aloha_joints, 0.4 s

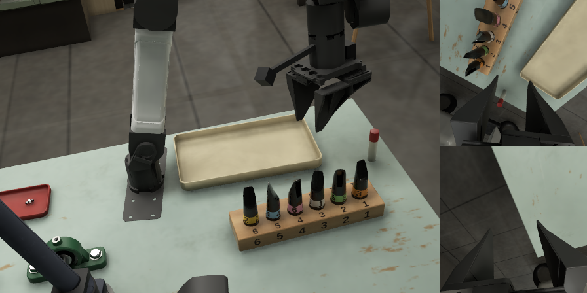R joints 1 26 72 83 91 1, 400 -297 127, 0 -1 -100, 0 100 -1, 75. L joints -4 13 88 77 81 25, 364 275 136, 5 -15 -99, -48 86 -16, 51. Camera 253 -451 692, -5 77 -64, 100 -2 -9
[-0.067, 0.226, 1.529, 1.344, 1.415, 0.438, 0.68, 0.013, 0.447, 1.251, 1.448, 1.582, 0.010, 1.00]

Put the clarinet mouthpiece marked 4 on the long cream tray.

[-0.140, 0.060, 1.752, 1.281, 1.283, 0.773, 0.53, 0.013, 0.447, 1.251, 1.448, 1.582, 0.010, 1.00]
